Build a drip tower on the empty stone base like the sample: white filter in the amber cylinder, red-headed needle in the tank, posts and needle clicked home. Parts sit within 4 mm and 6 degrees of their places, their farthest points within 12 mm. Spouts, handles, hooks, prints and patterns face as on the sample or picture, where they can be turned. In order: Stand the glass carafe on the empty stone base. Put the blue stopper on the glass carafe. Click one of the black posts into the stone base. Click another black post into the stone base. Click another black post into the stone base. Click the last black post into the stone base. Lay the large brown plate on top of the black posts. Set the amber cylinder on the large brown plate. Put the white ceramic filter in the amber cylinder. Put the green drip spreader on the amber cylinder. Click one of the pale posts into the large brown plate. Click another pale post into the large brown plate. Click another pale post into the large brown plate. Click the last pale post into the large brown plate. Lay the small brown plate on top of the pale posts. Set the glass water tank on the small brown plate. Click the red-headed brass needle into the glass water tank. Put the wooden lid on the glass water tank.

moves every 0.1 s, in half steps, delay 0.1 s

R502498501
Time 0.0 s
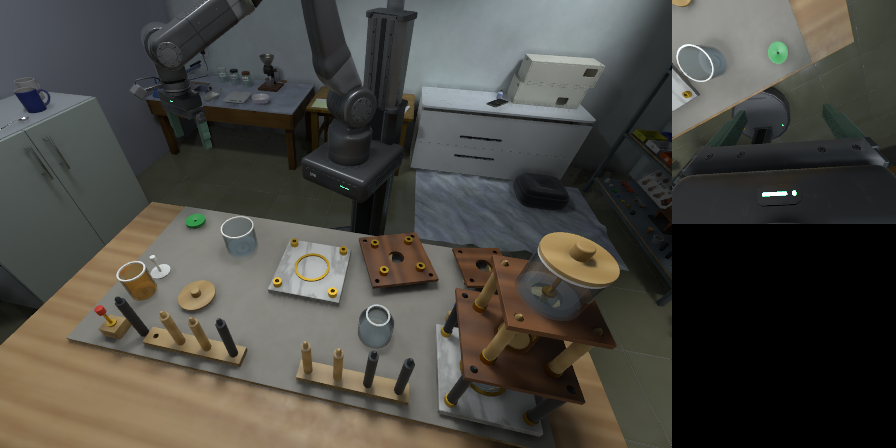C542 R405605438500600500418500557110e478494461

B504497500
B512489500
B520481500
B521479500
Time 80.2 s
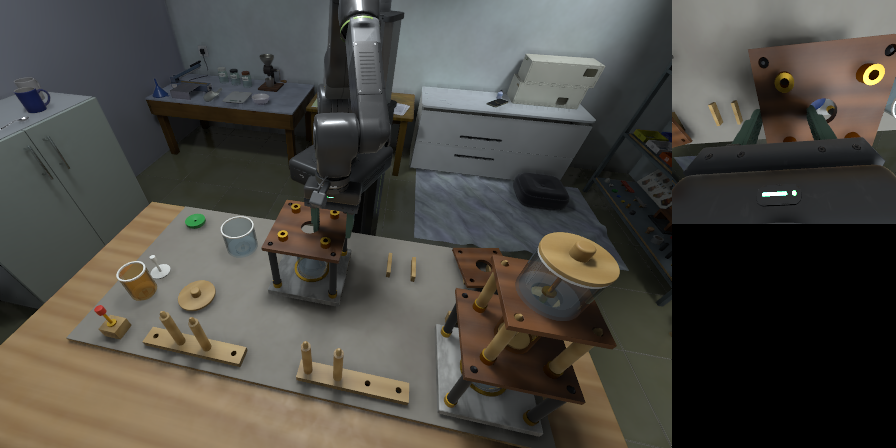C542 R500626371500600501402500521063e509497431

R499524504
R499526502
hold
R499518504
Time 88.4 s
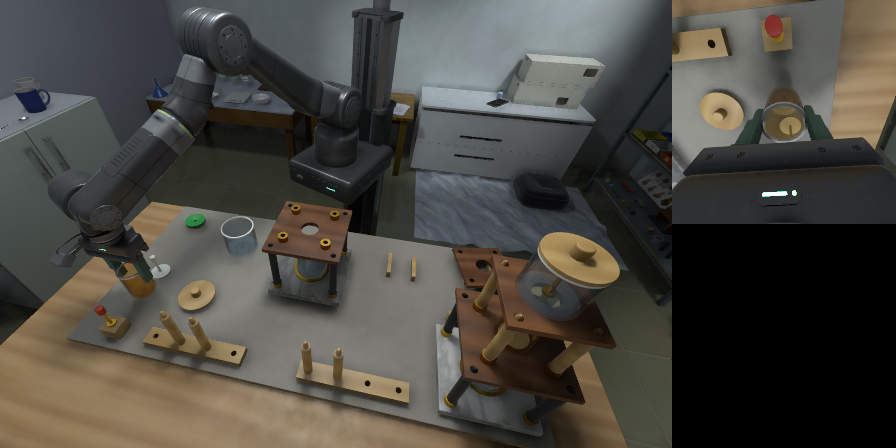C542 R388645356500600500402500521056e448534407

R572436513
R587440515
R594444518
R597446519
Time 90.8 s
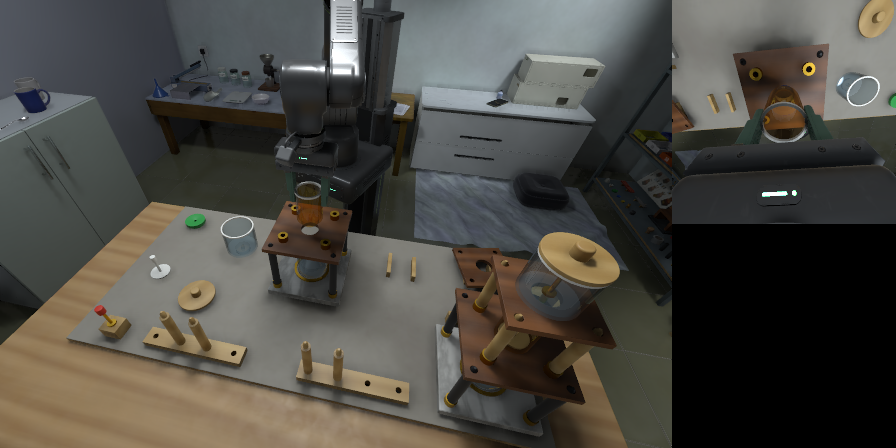C542 R487606374500600500402500521056e503491446

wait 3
R499498502
hold
hold
R499504502
R499510502
R499520502
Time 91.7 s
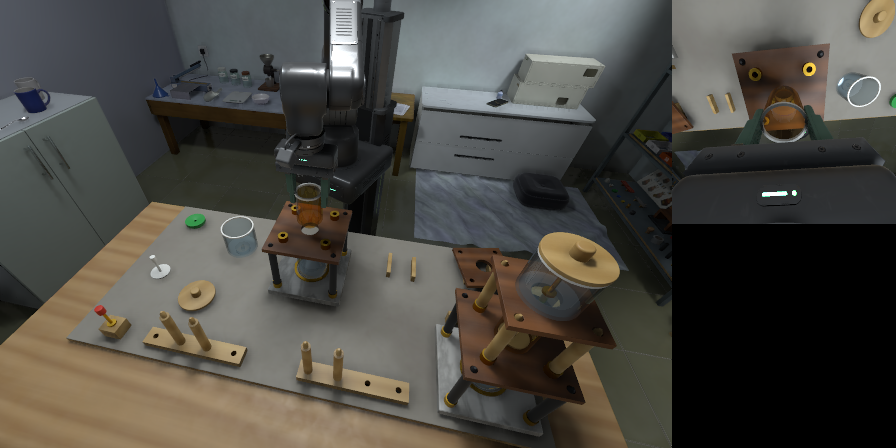C542 R487607374500600500402500521056e503491445

R499526502
R499524502
R499518502
R501512502
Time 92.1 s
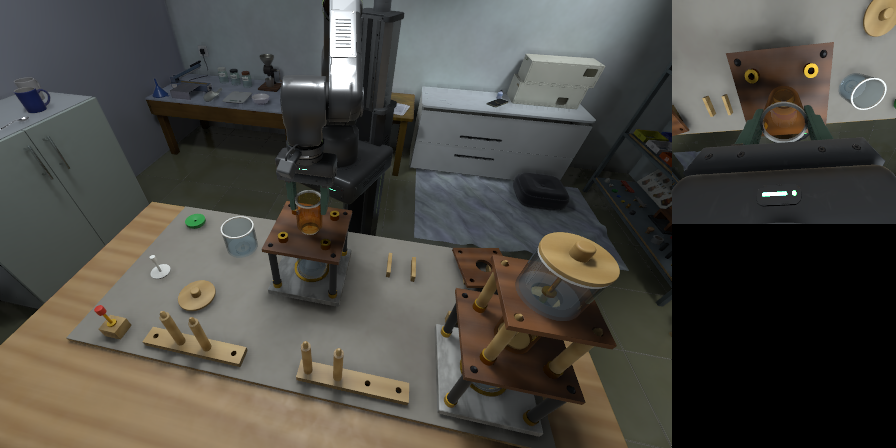C542 R487612374500600500402500521056e503492442

R501508502
hold
hold
R499500502500500500513
hold
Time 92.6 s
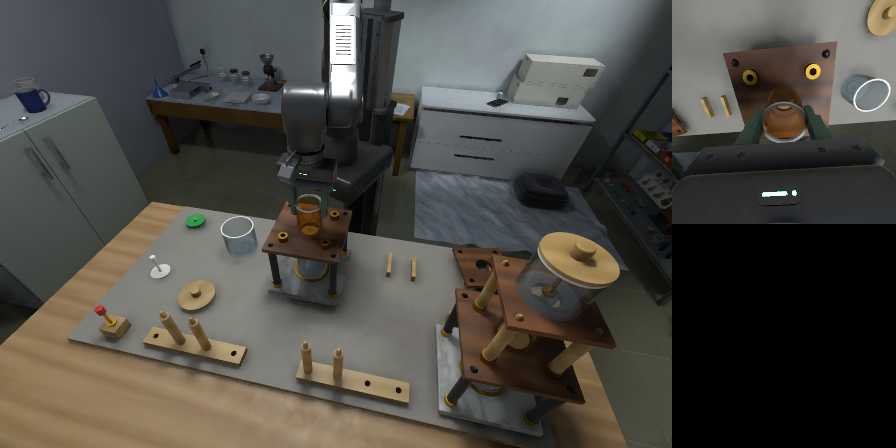C542 R487613374500600500402500521056e503493441

hold
hold
R500496500
R500486500
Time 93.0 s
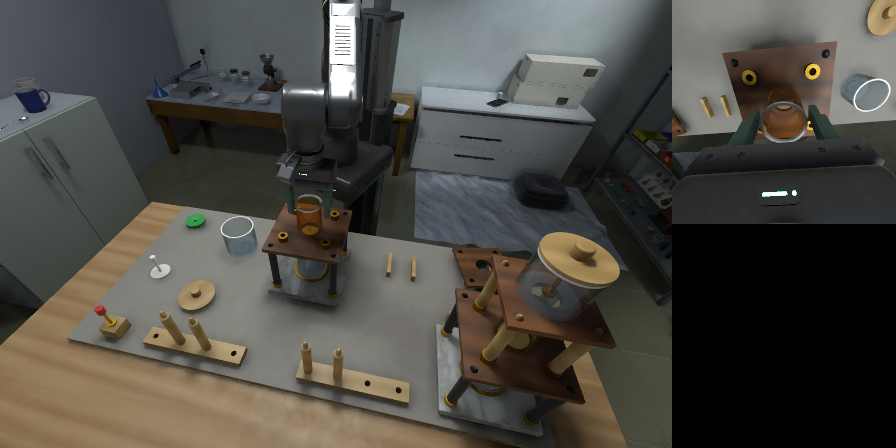C542 R487614374500600500402500521069e503493441

R499474502
R490456503
R482442501
R465446501
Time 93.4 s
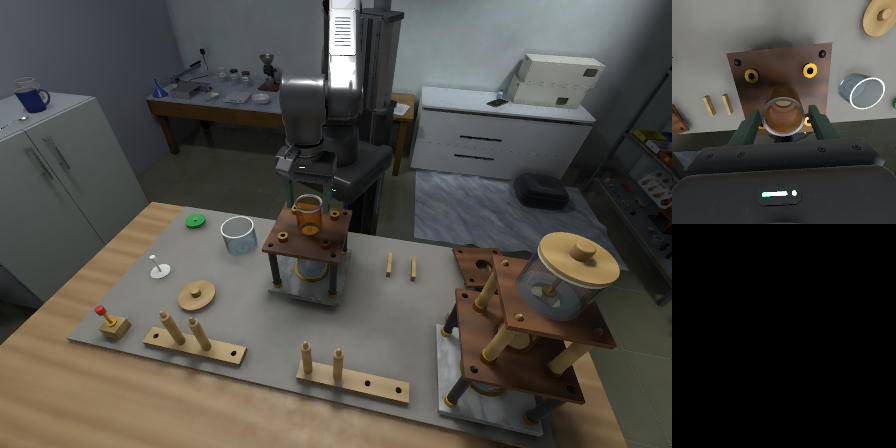C542 R486607374500600500402500521069e502491446

R447462502
R425486500
R411506500
R402524500
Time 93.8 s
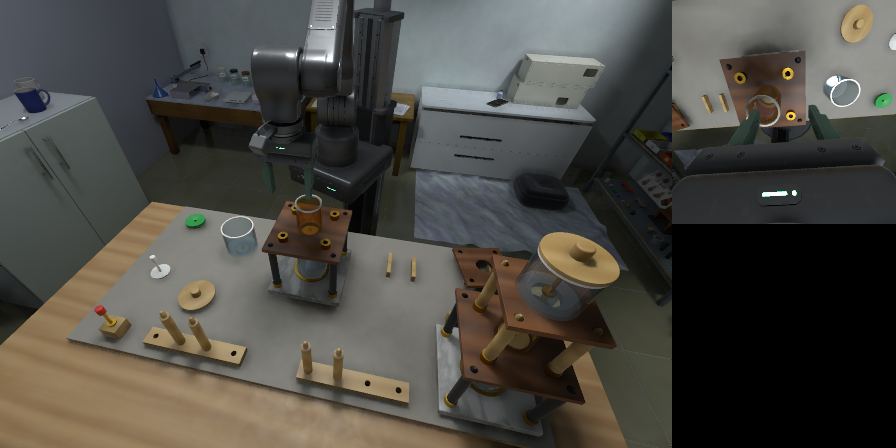C542 R475600374500600500402500521069e499491447

R401536500
R402544500
R402548500
R402548500
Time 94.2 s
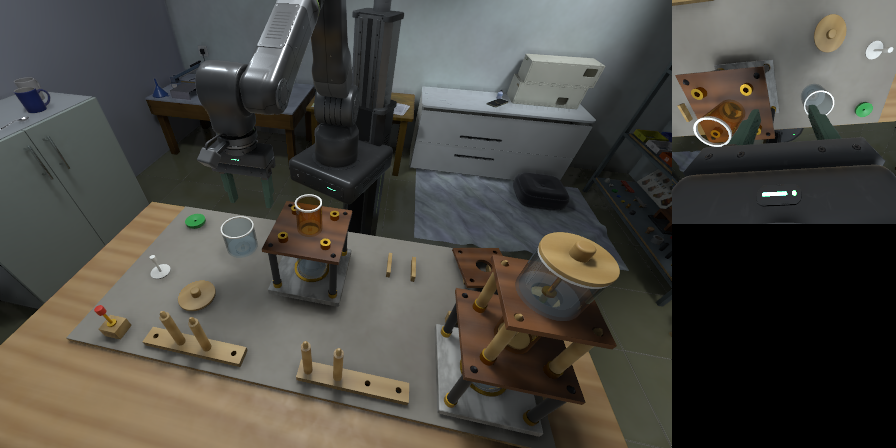C542 R452609374501600500402501521069e488496436

R405548501
R405546501
R405546501
R404548499
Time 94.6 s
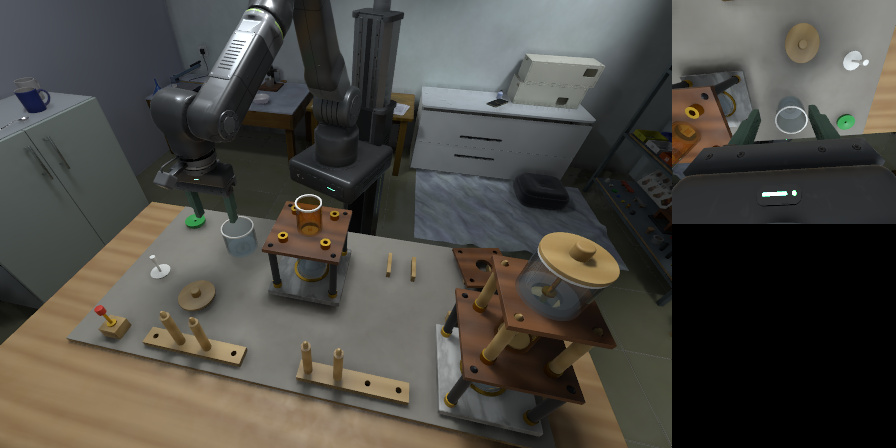C542 R434618373501600500402501521069e479501429

R404548499
R405546501
R405546501
R405548501
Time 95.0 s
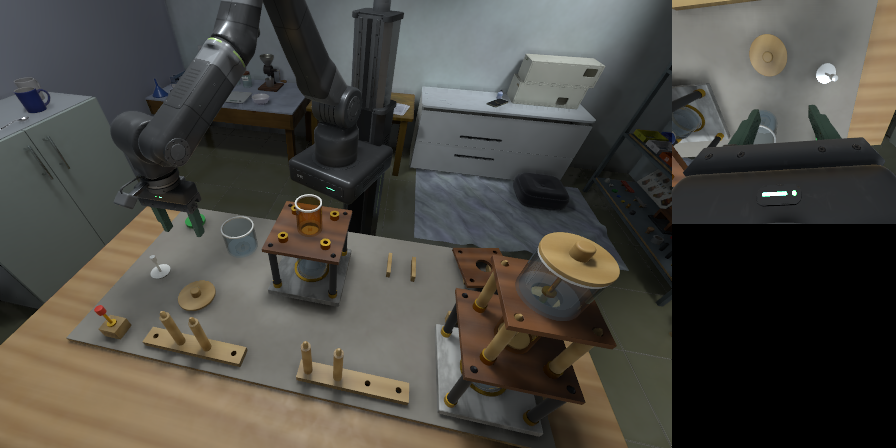C542 R413628373501600500402501521069e464511422

R409548500
R423546498
R440544500
R465536501
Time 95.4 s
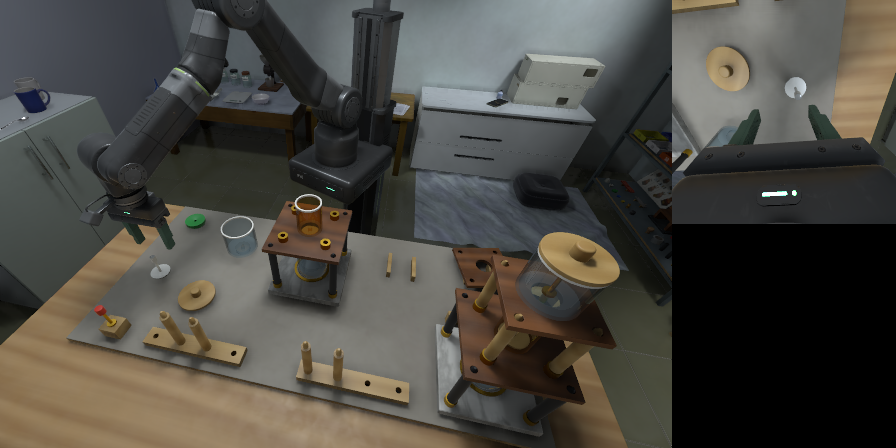C542 R392640373501600500402501521069e448525416

R486526502
R496512501
R500504500
hold
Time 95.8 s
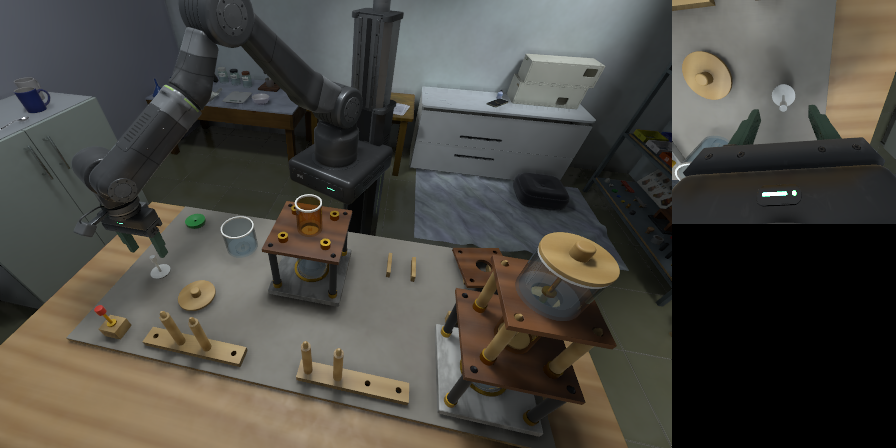C542 R388645373500600500402500521069e446528415

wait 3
R502498501
R504498501
hold
hold
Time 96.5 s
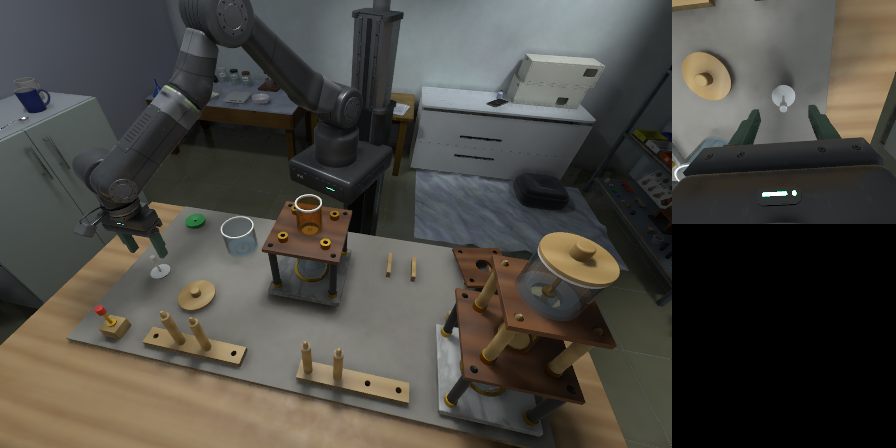C542 R388645373500600500402500521069e447528415

hold
R501506502500500500462
R501512502
R502522501
R502524501
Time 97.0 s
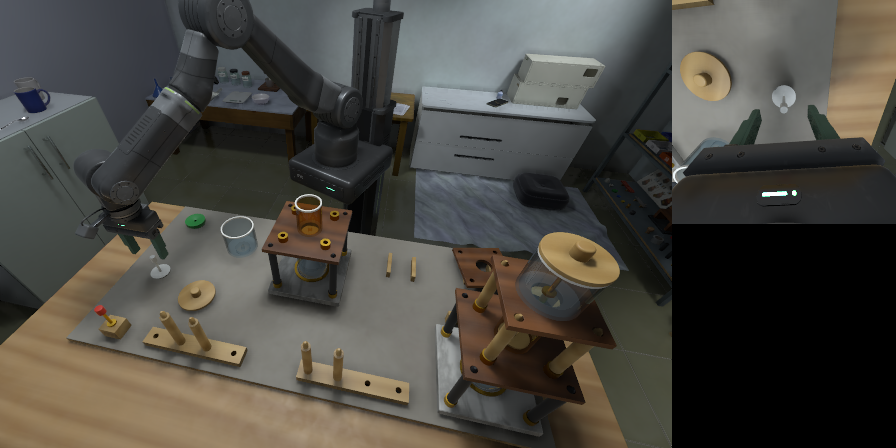C542 R388647373500600500402500521045e446529414

R502522501
R501516502
hold
hold
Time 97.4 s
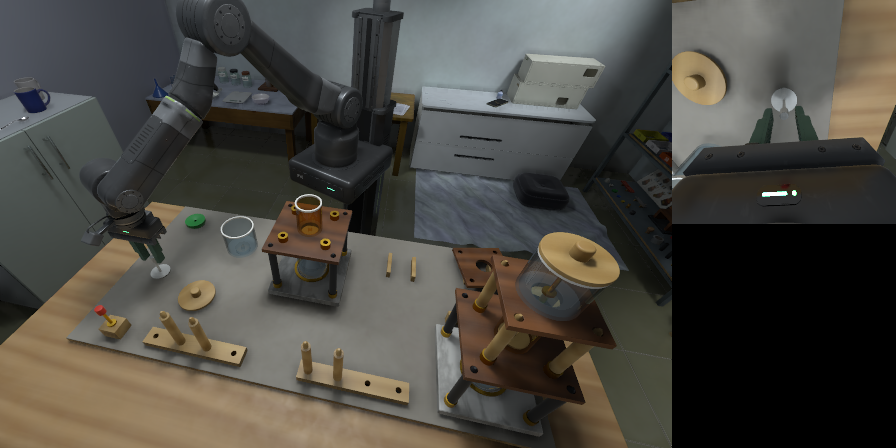C542 R388652373500600500402500521031e445531413

R502498499
hold
hold
hold
R501498502500500500469
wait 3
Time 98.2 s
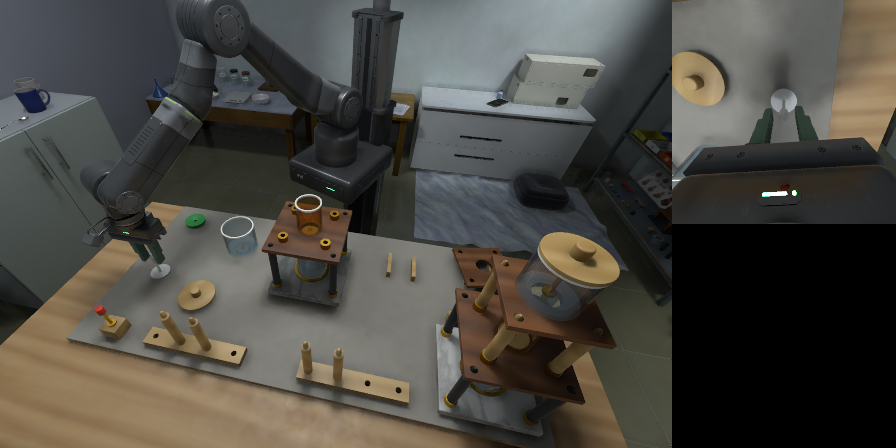C542 R388652373500600500402500521031e445531413

hold
hold
R504492501
R506482500
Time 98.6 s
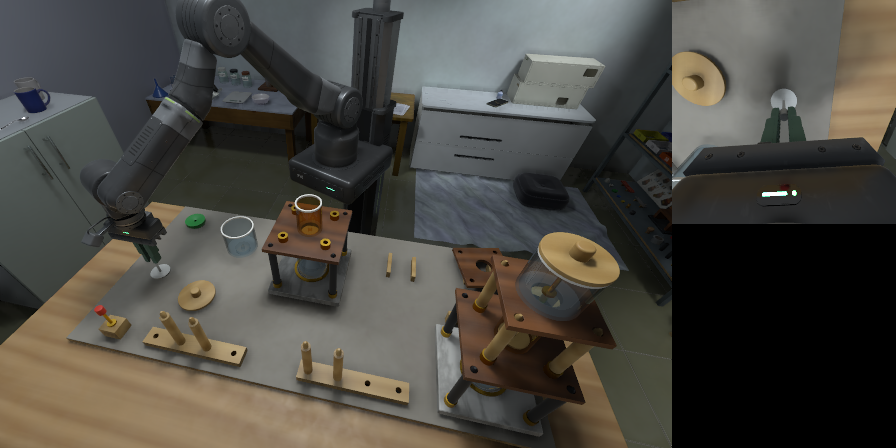C542 R389652373500600500402500521011e445531413

R519466501
R538452502
R559442502
R577438502
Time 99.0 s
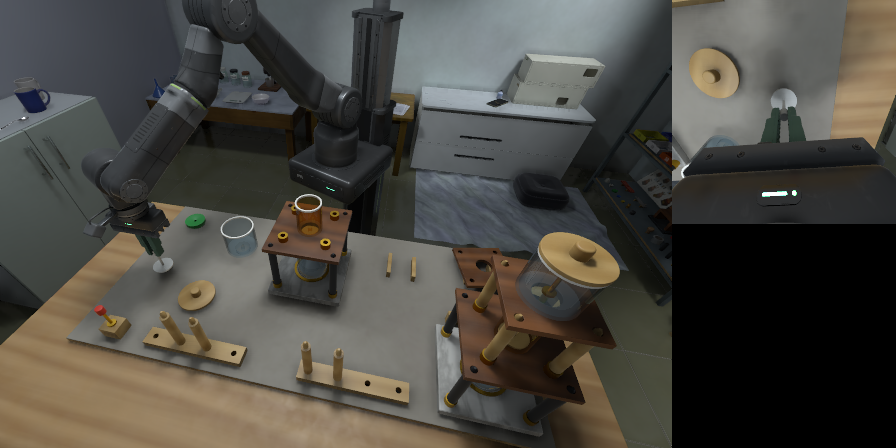C542 R394644373500600500402500521011e449526415

R587436501
R592434502
R592434504
R592436502
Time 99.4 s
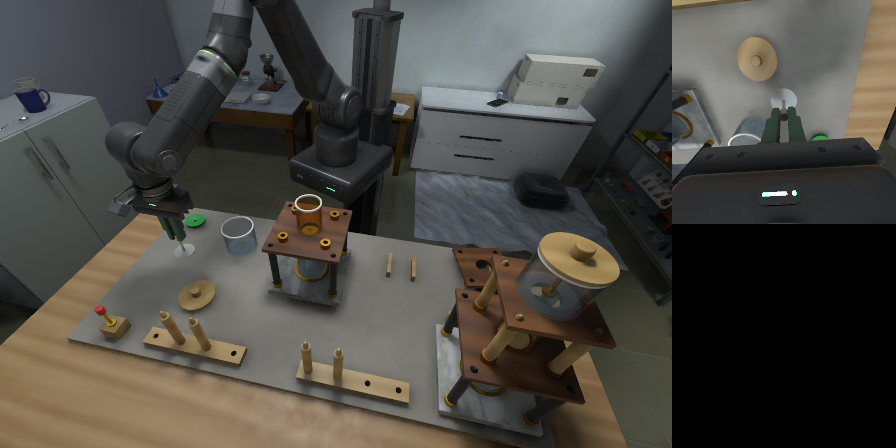C542 R412630373500600500402500521011e462513420

R590436502
R590436502
R590434502
R590434502
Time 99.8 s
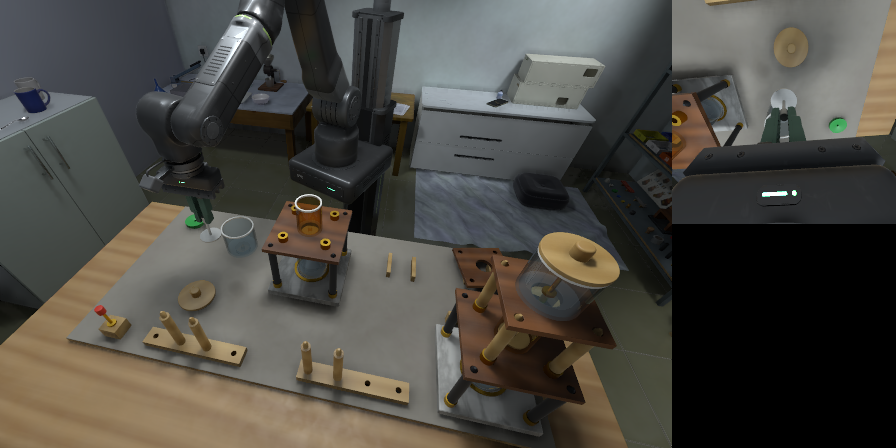C542 R434615373500600500402500521011e480500431

R590436504
R590436504
R590434502
R590436502
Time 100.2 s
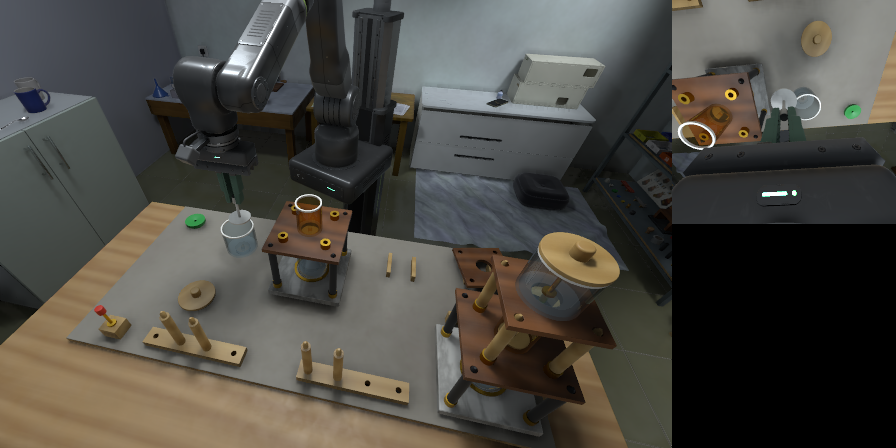C542 R453601374500600500402500521011e491493442

R590436502
R592438502
R590444502
R588454503
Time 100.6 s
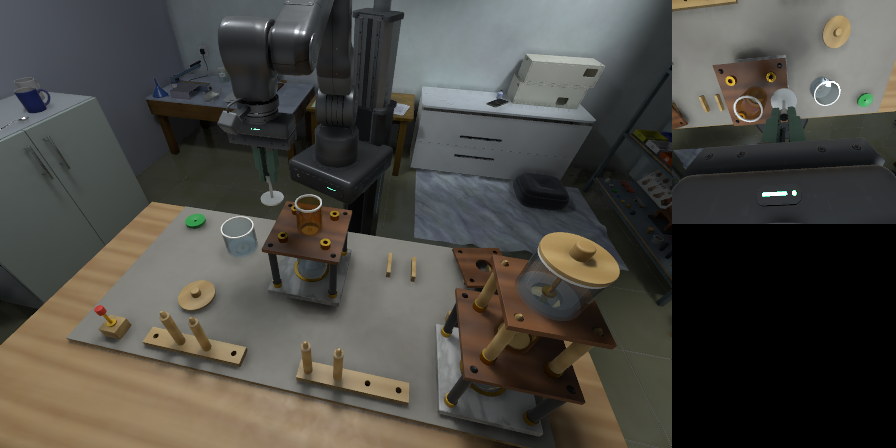C542 R471590374500600500402500521011e498490450

R577472502
R561496502
R538516502
R519524501
